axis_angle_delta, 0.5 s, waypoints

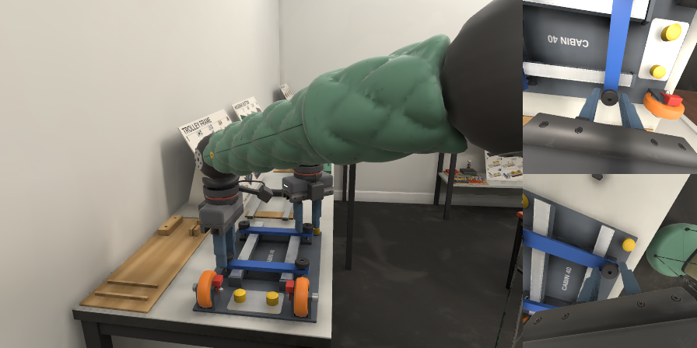R 699 74 853, 0 0 -100, -82 -58 0, 35. L 852 235 851, 0 0 -100, 10 100 0, 35. Base. Camera 645 860 1218, 19 -94 -29, -98 -19 -3

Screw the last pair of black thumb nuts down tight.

right position: -0.1 0.0 0.0; rotation: 0.00 0.00 1.00 65.4
left position: 0.0 0.0 0.0; rotation: 0.00 0.00 1.00 65.5
base: 0.0 0.0 0.0
